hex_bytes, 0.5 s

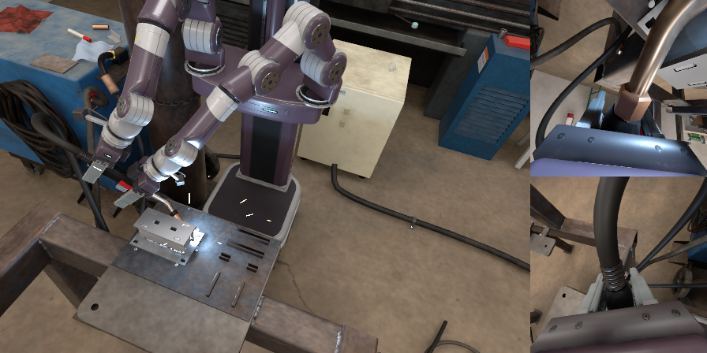R -381 667 592, -59 79 -15, -13 9 99, 41. L -327 755 588, -75 65 -16, 20 -1 -98, 47. Base. Camera 1528, 6 74 67, 100 -8 0

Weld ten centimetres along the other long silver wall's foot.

82C816811800800800AAF7DA7E181A7F87F38159A3800800800
